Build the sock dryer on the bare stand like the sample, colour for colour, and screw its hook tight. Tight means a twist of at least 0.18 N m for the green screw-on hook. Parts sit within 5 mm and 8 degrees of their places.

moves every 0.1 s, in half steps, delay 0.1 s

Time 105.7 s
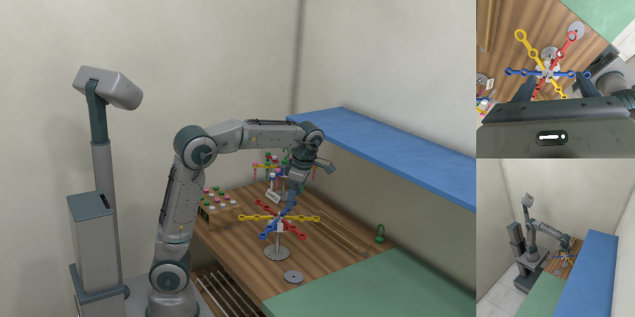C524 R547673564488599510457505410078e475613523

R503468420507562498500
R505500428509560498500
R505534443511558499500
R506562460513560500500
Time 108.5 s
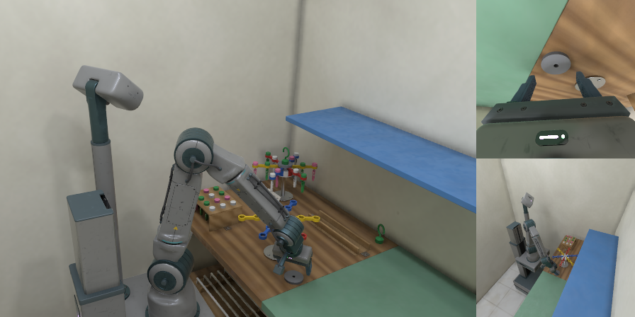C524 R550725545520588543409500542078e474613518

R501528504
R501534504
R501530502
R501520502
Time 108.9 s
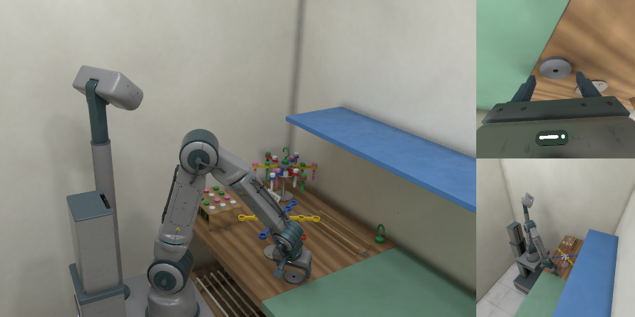C524 R550730546520588543409500542078e478613517

R500510500
hold
hold
R500500500500500500460
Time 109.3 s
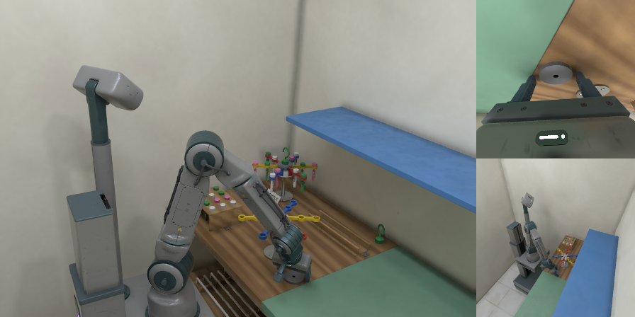C524 R550732546520588543409500542078e481614517

R500500500500500500460
R500500500500500500460
hold
hold
R500500500500500500490
R500500500500500500490
R500500500500500500490
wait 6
R500502500
hold
hold
R496494493
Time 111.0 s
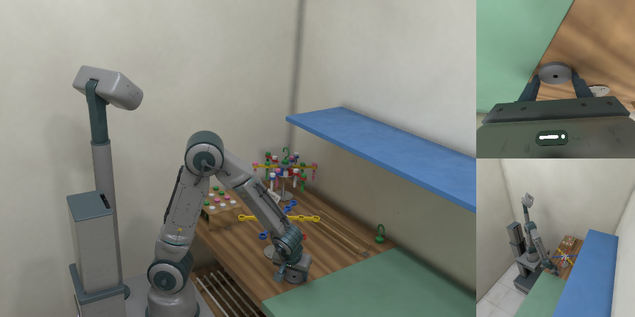C524 R550732546520588543409500542061e481614517

R492482485
R484456478
R476434476
R470414481
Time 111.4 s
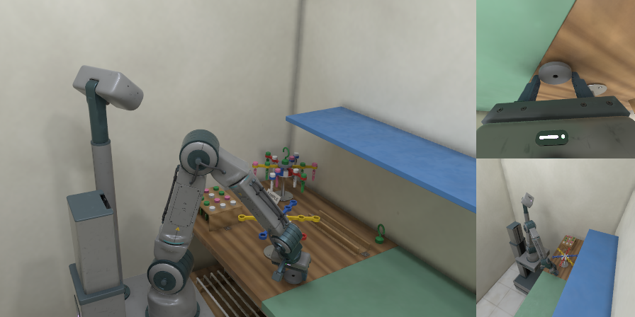C524 R549728543520588543409500542061e476613517

R468404488
R466398496
R466396502e406502526
R469398512
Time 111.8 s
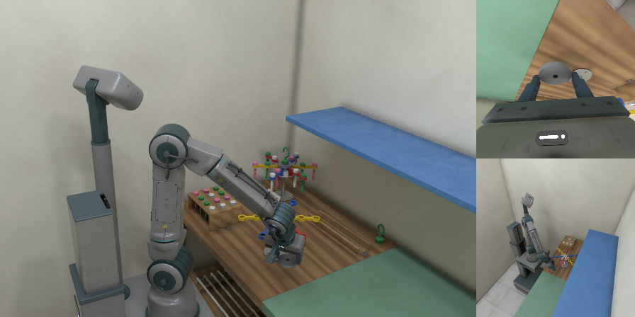C524 R543710541520588543409500542061e456611520

R474402524
R478410544
R485422562
R493446586
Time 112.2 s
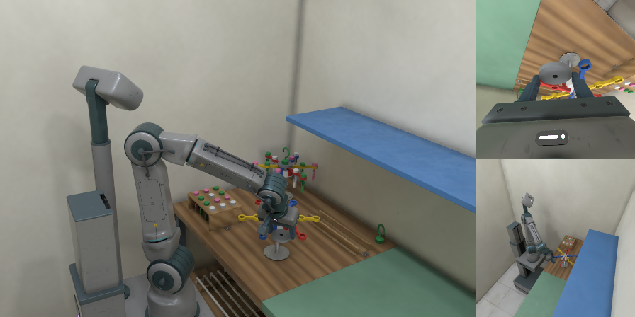C524 R537690545520588542409500542061e441612525

R503468599
R510484605
R512494604
R510510591
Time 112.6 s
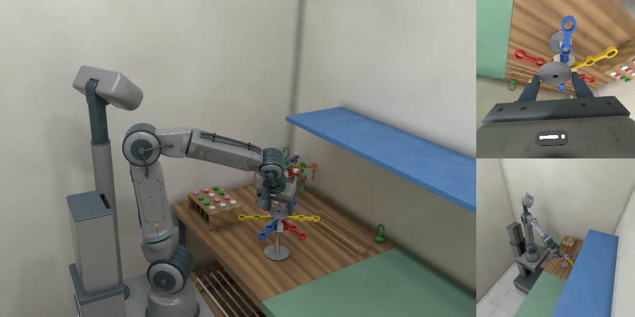C524 R537682564519589542409500542061e440612525

R510526570
R507532540
R503530518
R501518502
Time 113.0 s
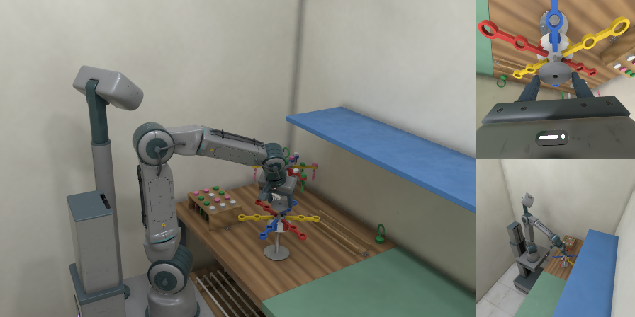C524 R539686578519588542409500542061e447611525

R500506500500502500500
hold
hold
hold
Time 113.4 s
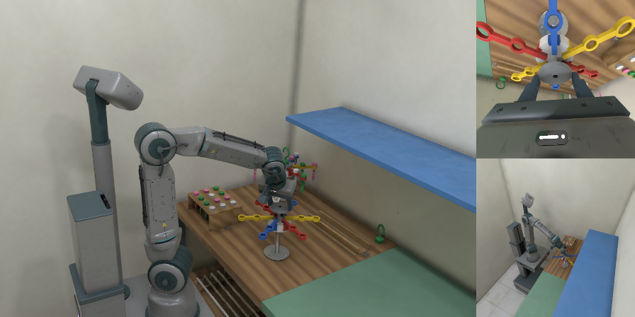C524 R539688579520588542410500543061e448611525

R500504500
R500508500
R502510501
R502510501
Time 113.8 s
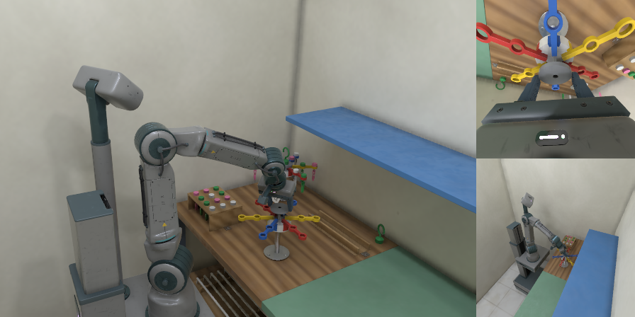C524 R539689579520588542410500543061e448611525

R500512500
R500512500
R500510500
R500510500
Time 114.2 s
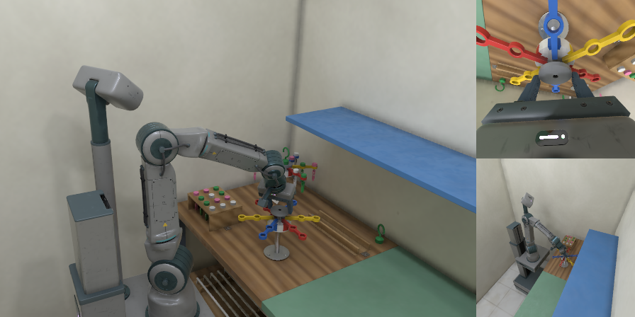C524 R539691579520588542410500543061e449611524

R500512500
R500512500
R500512500
R500510500
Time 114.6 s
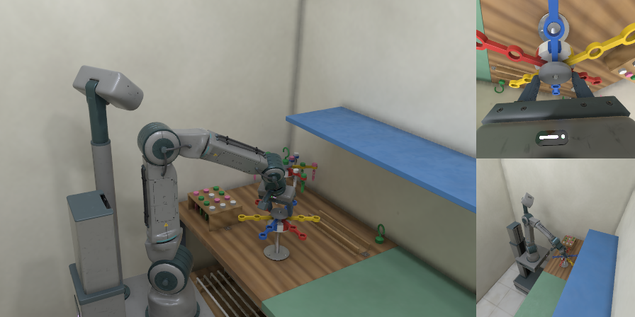C524 R539694579520588542410500543061e450611524

R500510500
R501508498
hold
hold
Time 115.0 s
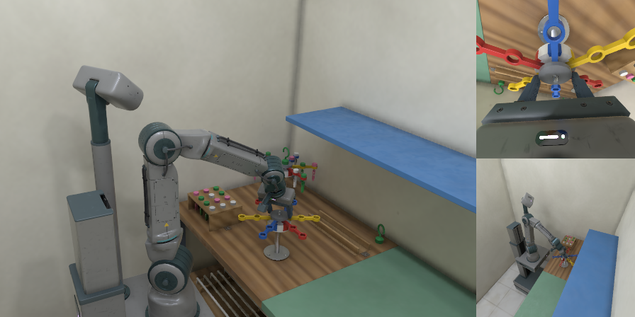C524 R539695579520588542410500543061e451611524

hold
R500502500500500500513
hold
hold
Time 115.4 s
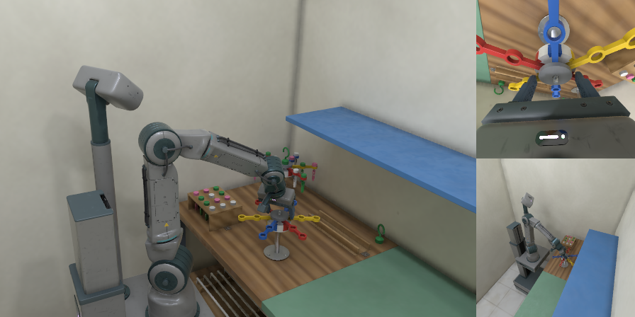C524 R539695579520588542410500543074e451611524

hold
R500492500
R500480500
R506464500
R518450501501502498500e493500508
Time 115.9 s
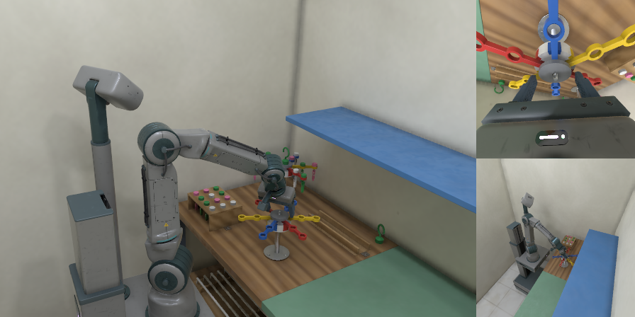C524 R539693579520588542410500543074e451611524

R543456504503504497482
R574476510503508497500
R600504514505512497500
R612522515506514495500
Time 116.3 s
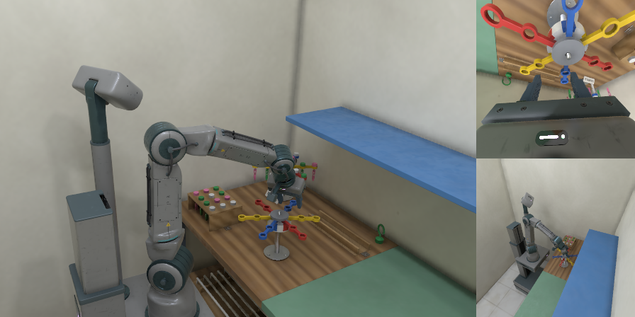C524 R550686580523587543411501546056e455611524

R610534517506514493500
R608542516506512493500
R609546514506512495500
R607548513507512496500
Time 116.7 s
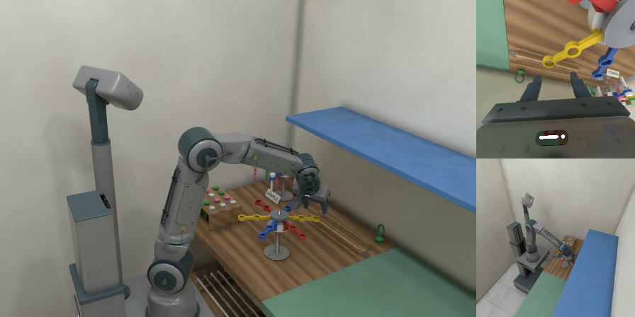C524 R572693583530585544416502554056e478613521

R607548513508512494500
R607550513506512493500
R607548513506514493500
R606548515507514496500
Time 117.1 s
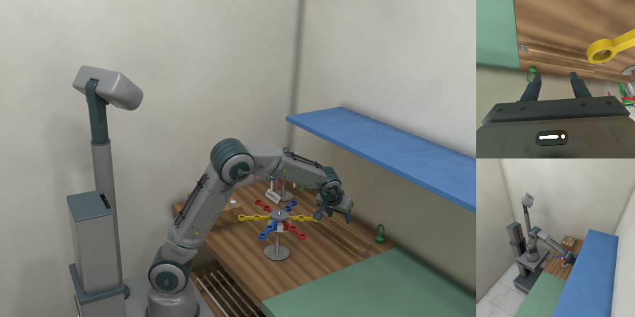C524 R594703586536582545421502561056e499621521

R606548515508512494500
R606548515508512494500
R600550516506510495500
R588550520506508495500
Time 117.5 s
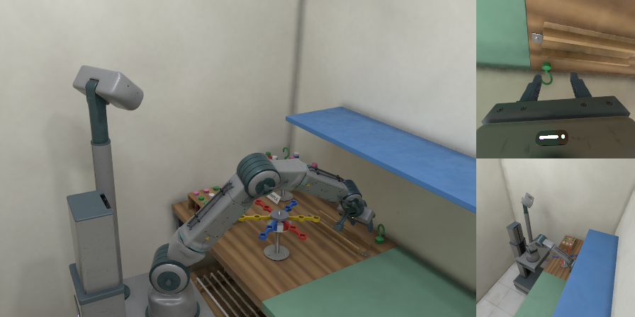C524 R615713589542578546426500567056e516632524

R567546520503506497500
R541536517503504497500
R519520514
R507508506
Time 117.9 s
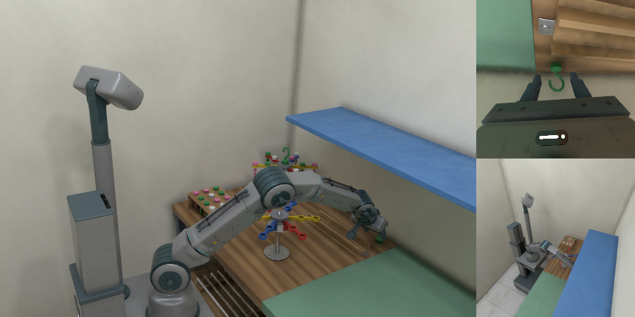C524 R627721593545577546429500570056e528643528

hold
hold
R503506505500502500500
R509516511500504500500
R515528519500506500500
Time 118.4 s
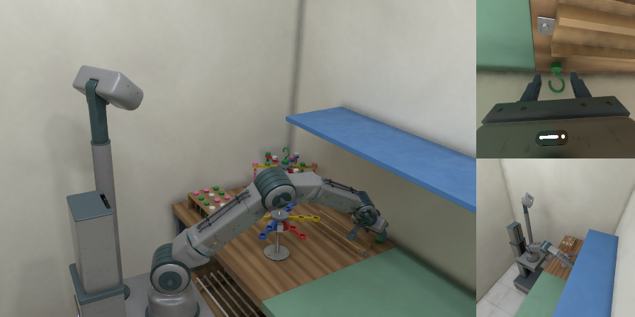C524 R628722593545576546429500570056e528644529

R521536521
R522536523
R521534519
R514524515
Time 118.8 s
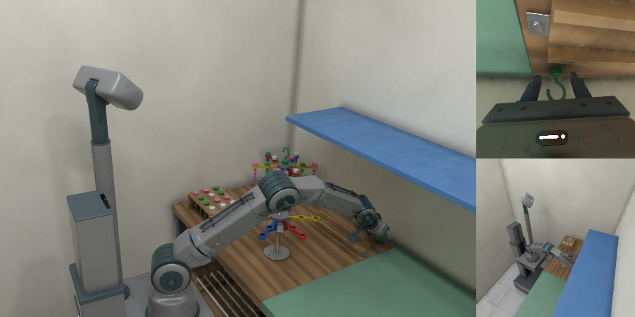C524 R632729597546577545431500572056e532650534

R510516509
R505506506
hold
R500500500
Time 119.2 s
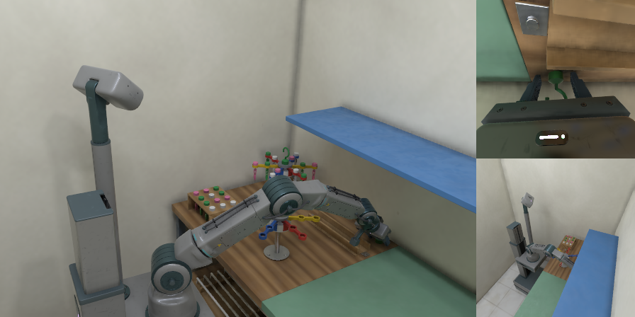C524 R634732600546576545431500572056e534654536

R500500500500500500460
R500500500500500500460
R500500500500500500464
hold
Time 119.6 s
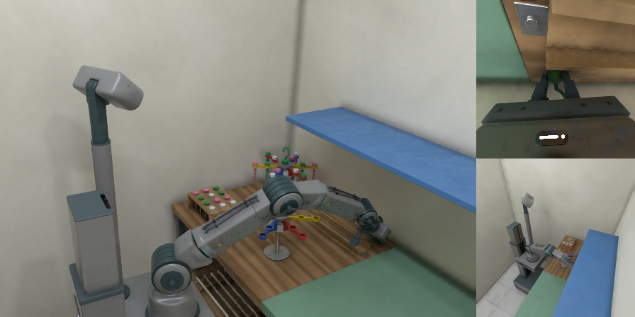C524 R634732600547576545431500572029e535654536

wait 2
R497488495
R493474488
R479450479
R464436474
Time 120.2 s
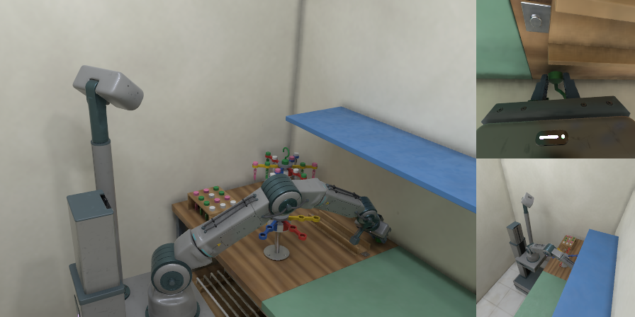C524 R633729598547576545431500572029e534652535

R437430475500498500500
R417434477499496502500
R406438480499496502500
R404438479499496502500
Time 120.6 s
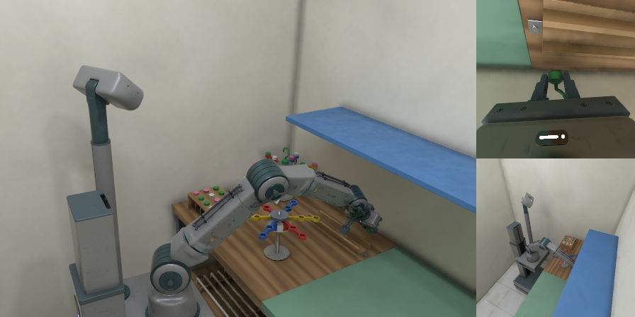C524 R620716593546576545430500571030e523639529

R401440481500496500500
R401442481500496500500
R401444481
R401444481499496502500
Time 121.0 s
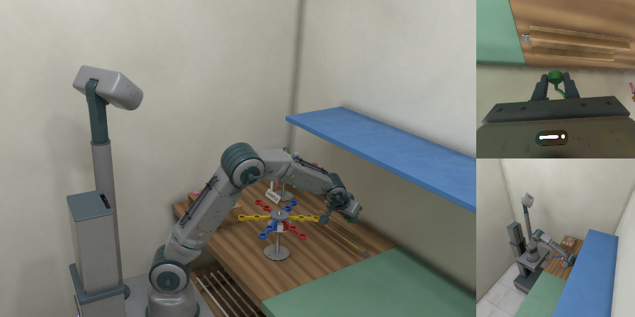C524 R600704589545576546428501570029e506624523

R399446480499496502500
R398448479499496502500
R395452481500496500500
R393454480500494500500
